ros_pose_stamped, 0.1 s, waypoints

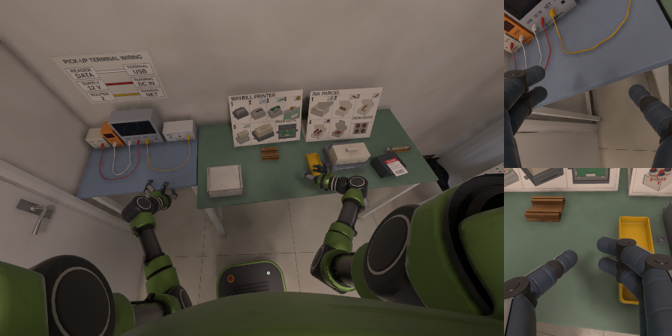R 539 -363 153, 82 12 -56, 15 -99 0, 20, tips 0 -19 145, 12 17 147, -12 18 147. L 537 357 152, 79 24 -56, -17 -79 -59, 84, tips 0 51 145, 12 -50 147, -12 -50 147. Base. Camera 100 -5 972, 51 -7 -86, -13 -99 0
right_pose: {position: {x: 0.5387, y: -0.3631, z: 0.1525}, orientation: {x: -0.881, y: -0.065, z: -0.467, w: 0.035}}
right_gripper: {position: 0.0197}
right_thumb: {thumb_x: 0.0000, thumb_y: -0.0193, thumb_z: 0.1451}
right_index: {index_x: 0.0115, index_y: 0.0174, index_z: 0.1466}
right_middle: {middle_x: -0.0115, middle_y: 0.0176, middle_z: 0.1466}
left_pose: {position: {x: 0.5375, y: 0.3566, z: 0.1524}, orientation: {x: -0.857, y: 0.215, z: -0.402, w: 0.243}}
left_gripper: {position: 0.0844}
left_thumb: {thumb_x: 0.0000, thumb_y: 0.0514, thumb_z: 0.1455}
left_index: {index_x: 0.0115, index_y: -0.0504, index_z: 0.1469}
left_middle: {middle_x: -0.0115, middle_y: -0.0499, middle_z: 0.1467}
base: {forward: 0.0000, left: 0.0000, turn_left: 0.000}

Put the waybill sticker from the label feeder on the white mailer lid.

right_pose: {position: {x: 0.5387, y: -0.3633, z: 0.1522}, orientation: {x: -0.879, y: -0.063, z: -0.471, w: 0.037}}
right_gripper: {position: 0.0200}
right_thumb: {thumb_x: 0.0000, thumb_y: -0.0190, thumb_z: 0.1451}
right_index: {index_x: 0.0115, index_y: 0.0178, index_z: 0.1467}
right_middle: {middle_x: -0.0115, middle_y: 0.0177, middle_z: 0.1465}
left_pose: {position: {x: 0.5377, y: 0.3564, z: 0.1527}, orientation: {x: -0.856, y: 0.216, z: -0.401, w: 0.244}}
left_thumb: {thumb_x: 0.0000, thumb_y: 0.0509, thumb_z: 0.1455}
left_index: {index_x: 0.0115, index_y: -0.0504, index_z: 0.1468}
left_middle: {middle_x: -0.0115, middle_y: -0.0496, middle_z: 0.1467}
base: {forward: -0.0019, left: -0.0489, turn_left: 0.000}
